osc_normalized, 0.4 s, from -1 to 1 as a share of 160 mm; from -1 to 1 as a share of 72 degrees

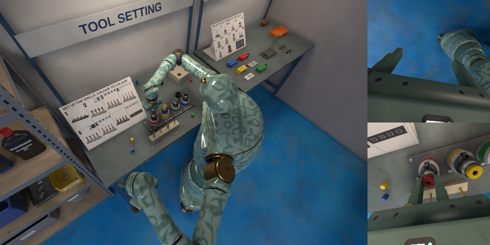R 433 -177 126, 0 0 -100, -72 -69 0, 24. L 353 354 242, 0 0 -100, -42 -91 0, 110. Base. Camera 242 508 1069, -1 -56 -83, -99 -9 7

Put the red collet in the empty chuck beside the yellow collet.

[-0.004, 0.001, -0.006, 0.000, 0.000, 0.000, 0.27, 0.000, 0.000, 0.000, 0.000, 0.000, 0.000, -1.00, 0.000, 0.000, 0.000]
